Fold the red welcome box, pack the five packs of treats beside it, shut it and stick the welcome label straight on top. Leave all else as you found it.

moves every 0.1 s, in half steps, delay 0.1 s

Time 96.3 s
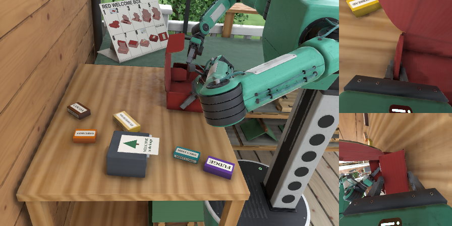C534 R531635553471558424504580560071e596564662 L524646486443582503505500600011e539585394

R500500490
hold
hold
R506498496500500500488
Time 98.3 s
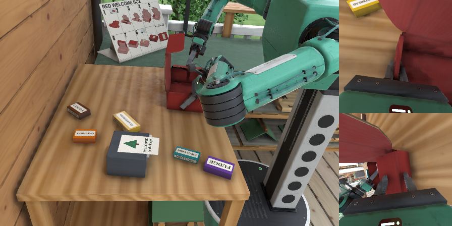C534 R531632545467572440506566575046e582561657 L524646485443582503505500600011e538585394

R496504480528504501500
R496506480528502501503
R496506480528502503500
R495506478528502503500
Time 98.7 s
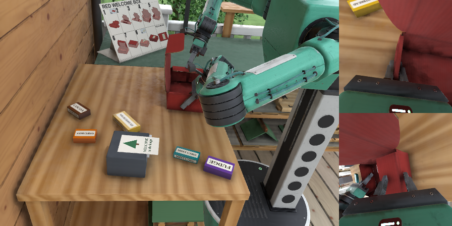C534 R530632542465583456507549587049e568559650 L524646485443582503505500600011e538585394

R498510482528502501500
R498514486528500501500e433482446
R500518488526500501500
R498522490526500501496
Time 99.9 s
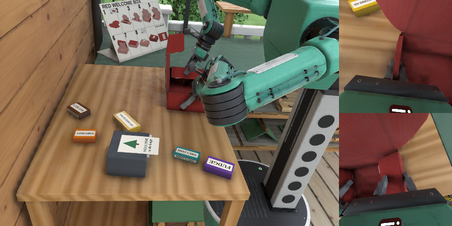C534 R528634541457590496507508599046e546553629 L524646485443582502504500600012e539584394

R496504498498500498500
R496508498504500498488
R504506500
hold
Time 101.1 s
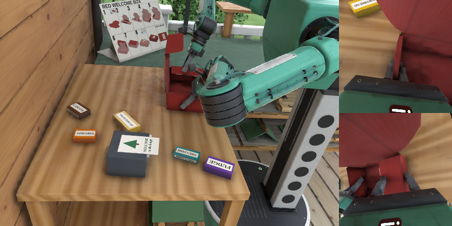C534 R526633541464587467504537593056e565558647 L523646485442581503505500600012e539585394

R506494508466496495500 L504520500500500506500
R504496504478498499500
hold
R502502498
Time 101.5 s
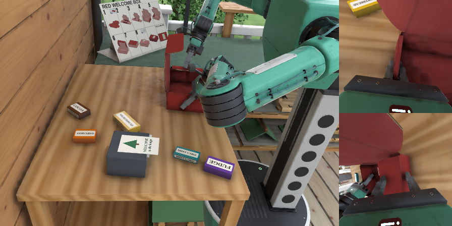C534 R527632543467580449504555584056e574560653 L524646485442582503505500600012e539585394

hold
hold
R502506498512502500497
R504510498522502501500 L504518500
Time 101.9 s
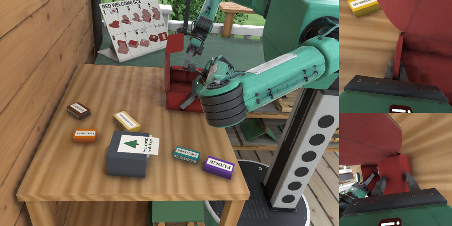C534 R527632543466581452504552585054e572559652 L524646485442582503505500600012e539585393

R504512496528504503500
R502512498530504503500
R500512498530504503500e441484457
R498514498530502503497
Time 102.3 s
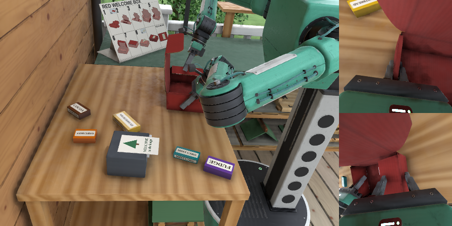C534 R527634542464588470505534594053e562557645 L524646485443582503505500600012e539585394

R498516496530502503500
R498518496528502503500
R498518498526502503500
R498518500522500501500
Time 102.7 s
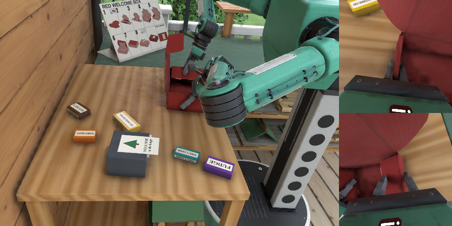C534 R526637542461591488505515599050e551556635 L524646485443582503505499600012e539585394

R500512500
R502508500504500500497
R502504500
hold
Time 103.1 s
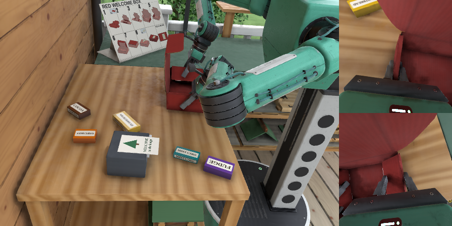C534 R526638542461592493505509599048e548556632 L524646485443582503505499600012e539585394

hold
hold
R500510500508500500495
R500518502516500502490e473498469
R498526502516500502500e471500463
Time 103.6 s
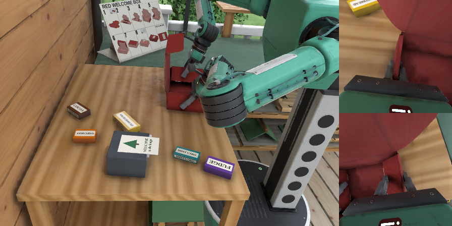C534 R526639542461592499505503600039e545555629 L524646485443582503505500600012e539585393

R498528500510500504497
R498520502
hold
hold
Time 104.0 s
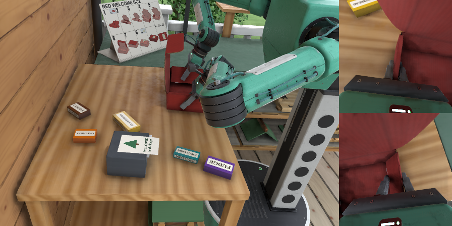C534 R526642543459591503505499600036e543556626 L524646485443582503505500600012e539585394

R500504498
R500504500500500502490
R498510504500500512500
R498514504501500522490
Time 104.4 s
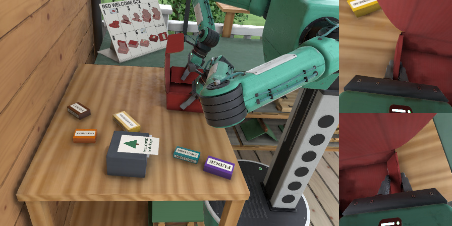C534 R526643544456590504505499600030e543557626 L524646485443582503505500600012e539585394

R498514506503500528500
R500512504501500526490
R500518504500500516500e496520498
R502524502e494516490
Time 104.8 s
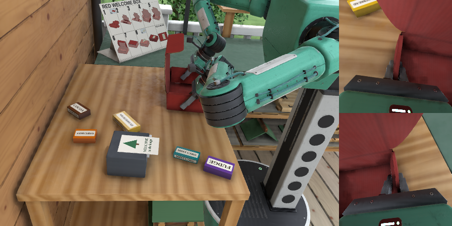C534 R525644545441581504506499600018e543562626 L524646485443582503505500600012e539585394

R500530500500500500500
R500532498
R500534500
R500538500
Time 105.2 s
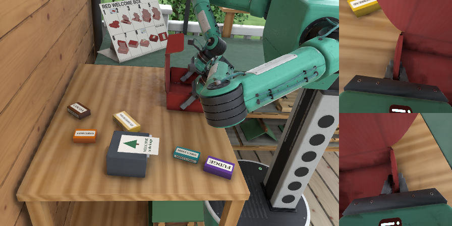C534 R526646545442581505506498600018e542563625 L524646485443582503505500600012e539585394

R498536500
hold
hold
hold
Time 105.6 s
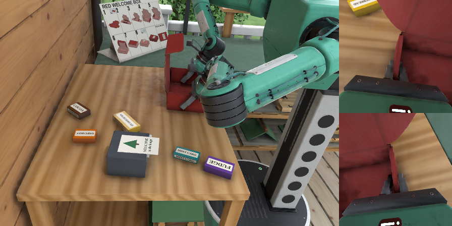C534 R526647545445583505506498600018e542564625 L524646485443582503505500600012e539585394

R494518500
R494508500
R494500500
R494496500500498510491e498498500
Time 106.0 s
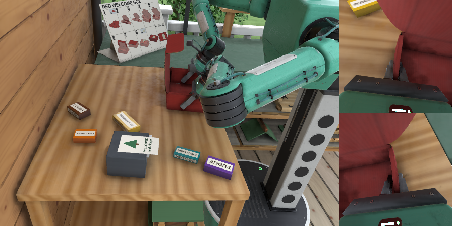C534 R526647545444583505506498600017e543564625 L524646485443582503505500600012e539585394

R496496502
R496500502500498508492 L502518500
hold
R498504496500500506497
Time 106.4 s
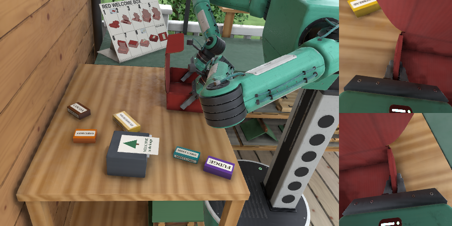C534 R526646546443582504506499600009e543563626 L524646485443582503505500600012e539585394

R498512496
R498522496
R498532496
R498538496
